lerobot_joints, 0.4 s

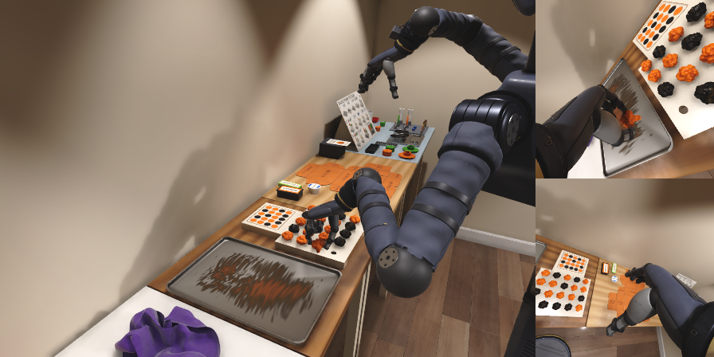R joints 120 15 -84 108 85 -96 93, 440 34 476, 0 0 -100, 100 0 0, 96, tips 15 -12 123, 21 106 124, 4 106 125, -13 107 122, -28 104 102. L joints -7 50 -20 134 3 -94 56, 377 337 106, -9 24 -97, -93 -36 0, 20, tips 15 -21 124, 15 -69 125, 7 -45 63, -11 -43 56, -22 -42 51. Torso joints 839. Base. Camera -187 1017 673, 69 -60 -40, -66 -75 1
{"right_j1.pos": 120.2, "right_j2.pos": 14.8, "right_j3.pos": -84.2, "right_j4.pos": 108.1, "right_j5.pos": 85.0, "right_j6.pos": -95.9, "right_j7.pos": 92.7, "right_grip.pos": 100, "right_thumb_x.pos": 14.9, "right_thumb_y.pos": -12.0, "right_thumb_z.pos": 123.1, "right_index_x.pos": 21.1, "right_index_y.pos": 105.6, "right_index_z.pos": 124.2, "right_middle_x.pos": 3.9, "right_middle_y.pos": 106.3, "right_middle_z.pos": 125.3, "right_ring_x.pos": -12.5, "right_ring_y.pos": 106.7, "right_ring_z.pos": 121.6, "right_little_x.pos": -28.1, "right_little_y.pos": 104.4, "right_little_z.pos": 102.2, "left_j1.pos": -7.0, "left_j2.pos": 49.8, "left_j3.pos": -20.3, "left_j4.pos": 133.7, "left_j5.pos": 3.3, "left_j6.pos": -93.8, "left_j7.pos": 55.9, "left_grip.pos": 21, "left_thumb_x.pos": 14.6, "left_thumb_y.pos": -21.5, "left_thumb_z.pos": 124.1, "left_index_x.pos": 14.9, "left_index_y.pos": -69.0, "left_index_z.pos": 125.2, "left_middle_x.pos": 6.7, "left_middle_y.pos": -44.5, "left_middle_z.pos": 62.8, "left_ring_x.pos": -10.6, "left_ring_y.pos": -42.7, "left_ring_z.pos": 55.9, "left_little_x.pos": -22.0, "left_little_y.pos": -41.7, "left_little_z.pos": 50.9, "t1.pos": 839.1, "forward.pos": 0.0, "left.pos": 0.0, "turn_left.pos": 0.0}

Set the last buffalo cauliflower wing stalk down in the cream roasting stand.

{"right_j1.pos": 120.2, "right_j2.pos": 14.8, "right_j3.pos": -84.2, "right_j4.pos": 108.1, "right_j5.pos": 85.0, "right_j6.pos": -95.9, "right_j7.pos": 92.7, "right_grip.pos": 100, "right_thumb_x.pos": 14.9, "right_thumb_y.pos": -12.0, "right_thumb_z.pos": 123.1, "right_index_x.pos": 21.1, "right_index_y.pos": 105.6, "right_index_z.pos": 124.2, "right_middle_x.pos": 3.9, "right_middle_y.pos": 106.3, "right_middle_z.pos": 125.3, "right_ring_x.pos": -12.6, "right_ring_y.pos": 106.7, "right_ring_z.pos": 121.6, "right_little_x.pos": -28.2, "right_little_y.pos": 104.3, "right_little_z.pos": 102.2, "left_j1.pos": -1.5, "left_j2.pos": 51.3, "left_j3.pos": -36.9, "left_j4.pos": 135.3, "left_j5.pos": -5.8, "left_j6.pos": -84.7, "left_j7.pos": 35.9, "left_grip.pos": 6, "left_thumb_x.pos": 15.6, "left_thumb_y.pos": -31.1, "left_thumb_z.pos": 122.3, "left_index_x.pos": 16.0, "left_index_y.pos": -60.4, "left_index_z.pos": 123.4, "left_middle_x.pos": 6.7, "left_middle_y.pos": -44.6, "left_middle_z.pos": 62.7, "left_ring_x.pos": -10.3, "left_ring_y.pos": -42.6, "left_ring_z.pos": 55.9, "left_little_x.pos": -21.4, "left_little_y.pos": -41.3, "left_little_z.pos": 51.3, "t1.pos": 839.0, "forward.pos": -0.2, "left.pos": 0.0, "turn_left.pos": 0.0}
